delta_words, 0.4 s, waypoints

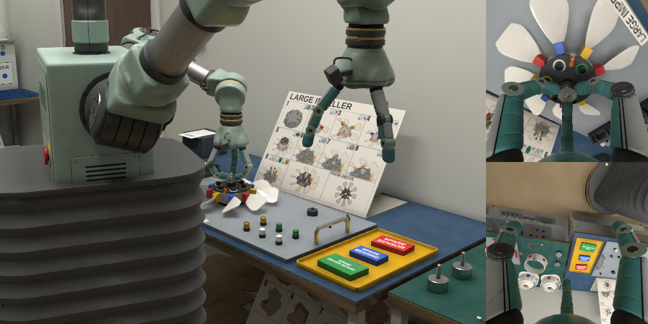R 186 242 984, 0 100 0, -36 0 93, 142, tips 0 -82 147, 71 41 147, -71 41 147. L -30 505 1637, 0 100 0, -94 0 -34, 25, tips 0 21 132, 17 -10 133, -18 -10 133. Base. Camera 584, 0 27 96, 100 0 0

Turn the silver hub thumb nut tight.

R right 0 tipaway 0 L up 2 ccw 25 open 3t500502499i501500500m500500499 B500500500
